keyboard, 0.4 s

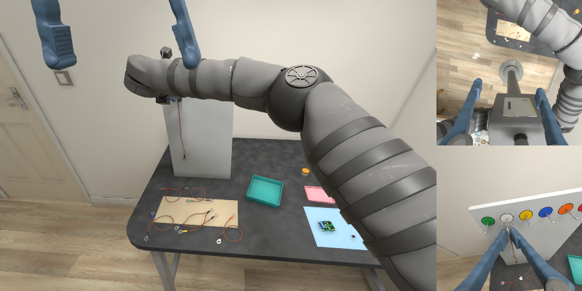R -150 239 665, 6 50 86, 100 0 -7, 4. L -97 34 217, 1 100 0, 100 -1 -3, 124. Camera 1445, 0 56 83, 100 0 0

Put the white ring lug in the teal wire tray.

R> d13 f1 s28 x4
